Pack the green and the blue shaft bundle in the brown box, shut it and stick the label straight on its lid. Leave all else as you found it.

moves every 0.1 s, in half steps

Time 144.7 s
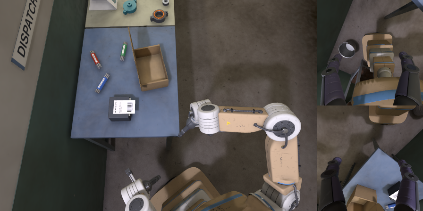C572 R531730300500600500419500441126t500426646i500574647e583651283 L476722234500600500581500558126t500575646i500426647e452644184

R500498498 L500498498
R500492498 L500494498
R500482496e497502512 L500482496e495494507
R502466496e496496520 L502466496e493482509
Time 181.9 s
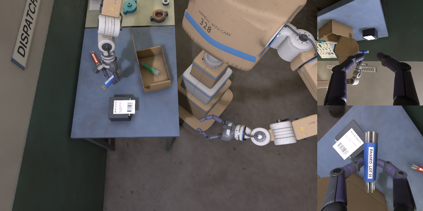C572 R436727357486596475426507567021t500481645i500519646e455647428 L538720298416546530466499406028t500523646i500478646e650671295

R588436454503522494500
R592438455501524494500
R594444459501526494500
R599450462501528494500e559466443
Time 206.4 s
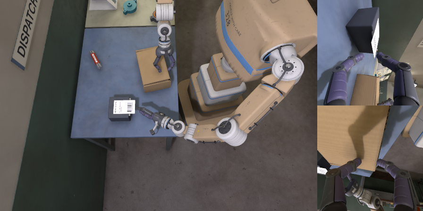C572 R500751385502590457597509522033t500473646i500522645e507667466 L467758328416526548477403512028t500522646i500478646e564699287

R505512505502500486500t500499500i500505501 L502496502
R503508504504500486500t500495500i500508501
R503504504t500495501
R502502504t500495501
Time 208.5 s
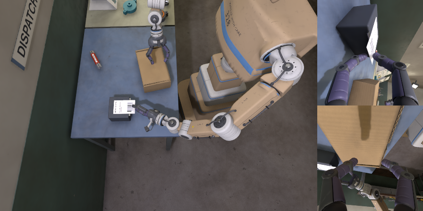C572 R491743395504588452597508523054t500464646i500534646e507664478 L460758332416526548477403513010t500513646i500486647e560701293

R469490541493500507500 Lt500495500i500505500
R483492522 Lt500495500i500505500
Lt500495500i500505500
Lt500496500i500505500
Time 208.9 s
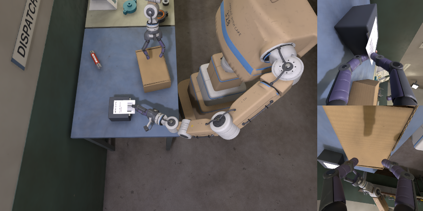C572 R486742401501586450597511522053t500465646i500534646e508664484 L459758333416526548477403513000t500508646i500492647e560701294

Lt500498499i500502499
R500498504500500502500t500506500i500494500 L504494500t500494497i500508496
R490496515498500504500t500512500i500488500e501496512 L512476501t500490495i500513493
R476492529493500505500t500512500e505498527 L522456503t500489494i500515492
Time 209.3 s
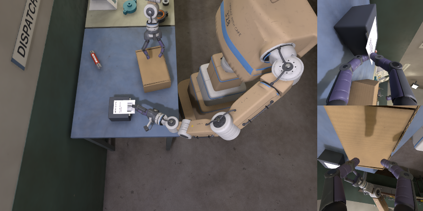C572 R485742402500586449597513522044t500470646i500530646e508663485 L460757332416526548477403512000t500507646i500493646e560700292

R462486544491498507500t500511500i500488500e508498537 L534444516500500496500t500489495i500515493
R453484557489498509500t500503499i500496499 L536442533503498490500i500515493
R448484562489498511500t500507498i500491498 L535448563504496482500
R448486560489500511500t500502500i500498500 L533456589507494475500
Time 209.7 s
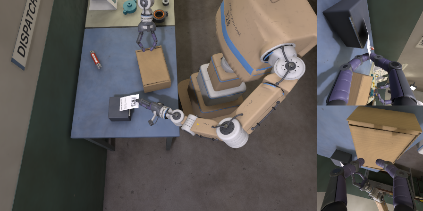C572 R475739412496582443595520522024t500480645i500520646e511663495 L466746339417531546471405510000t500506646i500494646e562688284

R458488549491500509500t500506499i500493499 L534462601508494471500
R469490539493500507500t500499501i500501501 L536460605508492471500e463450524
R485492520t500502499i500496499 L538462603506492470500
Rt500498501i500502501 L536466601505490472500
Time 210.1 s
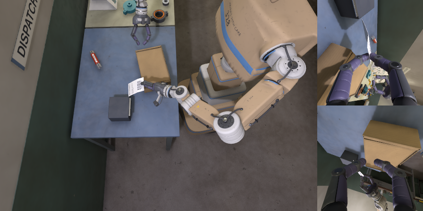C572 R468738420492579439594526521017t500483645i500516646e513664500 L473739360422545544451413503000t500506646i500494646e555679288

L536466601505488472500
L540466604505488472500
L540466602505488472500
L539468593505488474500
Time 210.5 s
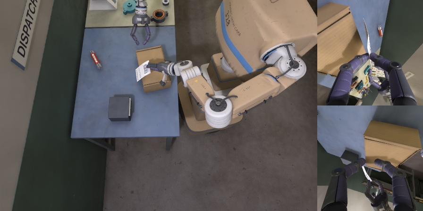C572 R468737420492579439594526521019t500482646i500517646e513664500 L481733382428557540436424495000t500506646i500494646e545671301

L533472577502488480500
L527480560502490484500e471468575
L516490530501494490500e487482543
hold
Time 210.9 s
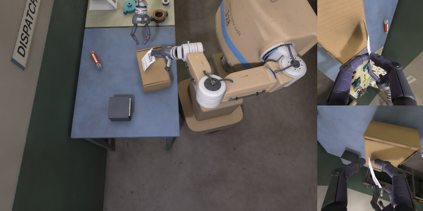C572 R468737420492579439594526521019t500482646i500517646e512664500 L486729395433564536428431489000t500506646i500494646e540666315

hold
hold
hold
hold
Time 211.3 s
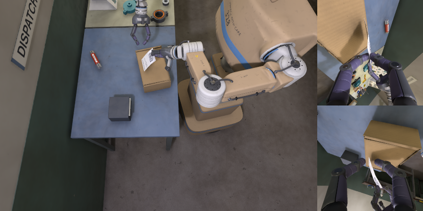C572 R468737420492579439594526521019t500482646i500517646e512664500 L486729394433565536428432489000t500506646i500494646e540666316

hold
L504498497
hold
hold
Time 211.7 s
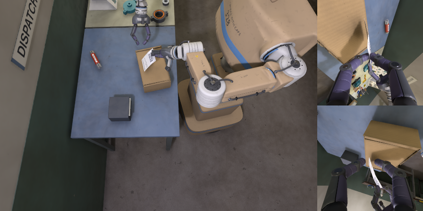C572 R468737420492579439594526521019t500482646i500517646e512664500 L487729394433565536428432489000t500506646i500494646e540666315

hold
R501502488 L504518498
R501506474 L506538499500498496500
R501508460 L510540499501498490500
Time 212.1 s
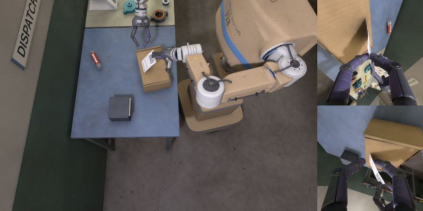C572 R468739417493579439594525521019t500482646i500517646e512664498 L487735394434566536426433488000t500506646i500494646e540669316

R500510452 L516530500504500486500
R499514443 L520520502504500484500
R499516439 L518518502504500484500
R499514441 L514518502504500484500
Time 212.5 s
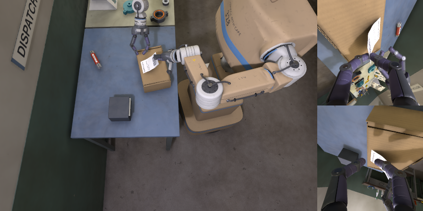C572 R467742405493579439594525522019t500482646i500517646e509667489 L490740395442572538420442487000t500506646i500494646e539672316

R501512446 L508518499504500484500
R499510456500500502500 L506518499504500486500
R500508466 L506516499503500488500
R503516476 L504516500503500488500
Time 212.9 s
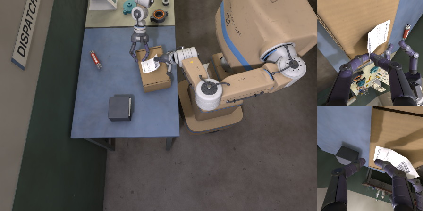C572 R466745397492579439594526522019t500482646i500517646e507670480 L491744395448576539415450485000t500506646i500494646e540674316

R506526483 L504514500501500488500
R508534485
R508532485
R505518491
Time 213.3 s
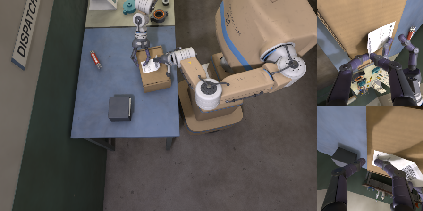C572 R467751393492579439594526522017t500482646i500515645e507674476 L491746395452578540412454485000t500506646i500494646e540674316

R504506497 L502498498
Ri500504502
hold
Ri500505503
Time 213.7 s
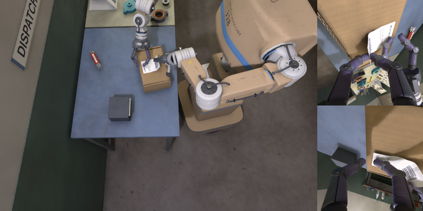C572 R467752393492579439594526522017t500482646i500515645e507674476 L491746395452578540412454485000t500506646i500494646e540675316

Ri500506503
Ri500507503 Lt500495498i500508497
L502496500t500501500i500501500
Ri500508504 L512494497t500502500i500498500
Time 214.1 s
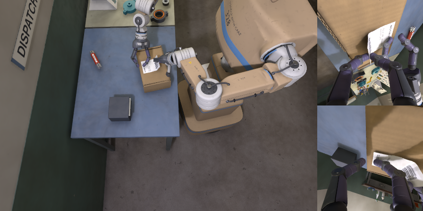C572 R467751393492579439594526522017t500482646i500515645e507674476 L491746395452578540412454485000t500507646i500493646e540675316

L533492492t500504500i500496500
Ri500509504 L532494470t500511500i500489500
Ri500509503 L512500437t500512499i500489499
Ri500509503 L488504420t500509500i500492500
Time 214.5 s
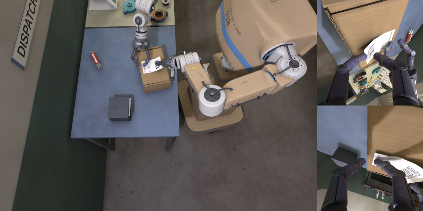C572 R467751393492579439594526522018t500482646i500516646e507674476 L495746387452578540413454485018t500518646i500483646e542674310

L477512421t500503500i500497500
Ri500510503 L477522439500500500500
L491532473e510518485
R516506504i500511503 L499528492e502514500
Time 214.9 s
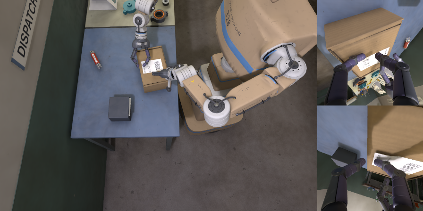C572 R467751393492579439594526521018t500482646i500516646e507674476 L491751377452578540412454485020t500519646i500483646e546677301

R537506509 L502514500
R557506513i500512504 Li500498501
R566506518i500513504e504496537 Li500496502
R570506519
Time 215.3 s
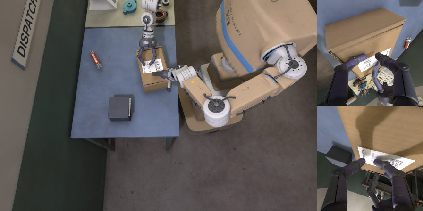C572 R477751395491579439594527521018t500482646i500516646e508674483 L492752377452578541412454485017t500519646i500485645e546677301

R574506519i500514504 Li500495503
R572508517 Li500494503
R565506516i500515504 Li500493503
R551496514 L500492498
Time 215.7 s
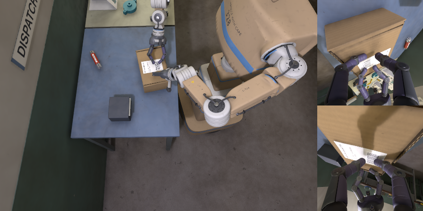C572 R490752398491579439594527521019t500482646i500516647e509674490 L492752377453578541412455485017t500519646i500485646e546677301

R533478512 L500474498i500492503
R517470506i500513502 L502466500i500493502
Ri500501499 Li500499500
Ri500491497 L504490500i500503499
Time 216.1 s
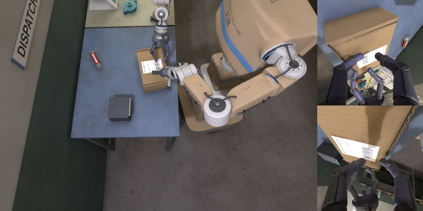C572 R493748400492579439594526521031t500482646i500529649e510672493 L491747377452578540412454485024t500519646i500478648e546674300

Ri500489497
R502496500 Li500503499
R499488506t500487500i500509499 L507488495t500512500i500489499
R492478517t500480500i500518500 L512472483t500515500i500486499
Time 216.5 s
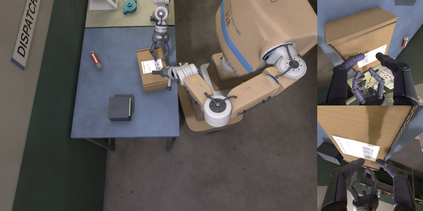C572 R493747400492579439594526522032t500476646i500524647e510671493 L492746376452578540412454485031t500524646i500477647e546674300

R482462532 L520450468t500513500
R474450547 L525434457500502500500i500493500
R469442553 L528432455
R465438556500502500500 L523442460
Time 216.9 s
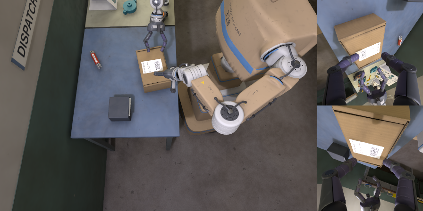C572 R487737410492579439594526521059t500462646i500538647e513665501 L497734368452578541412454486050t500534646i500467647e551666292

R470444549 L517462474
R475456539 L507480489
R485470526
L502498500
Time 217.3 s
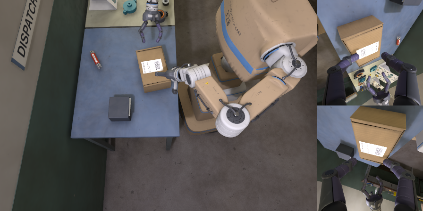C572 R482729418491579439594526520060t500462646i500538647e516661507 L498730365453578540412454486050t500534646i500467647e554663289

hold
hold
hold
hold
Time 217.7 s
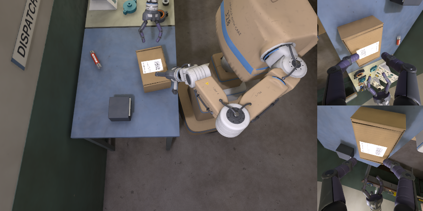C572 R482729417492579439594526521060t500462646i500538647e516661507 L498730365453578541412454486050t500534646i500467647e554663289

hold
hold
hold
hold
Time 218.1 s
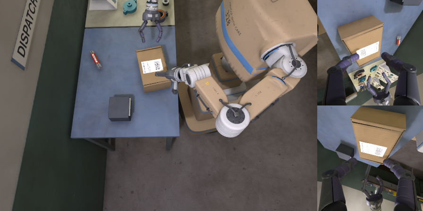C572 R482729417492579439594526521060t500462646i500538647e516661507 L498730365453578541412454486050t500534646i500467647e554663289

hold
hold
hold
hold
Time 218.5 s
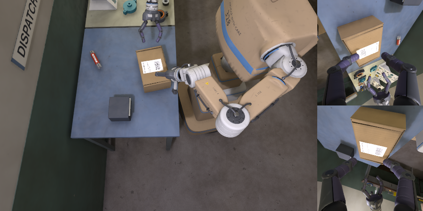C572 R482729417492579439594526521060t500462646i500538647e516661507 L498730365453578541412454486050t500534646i500467647e554663289

done
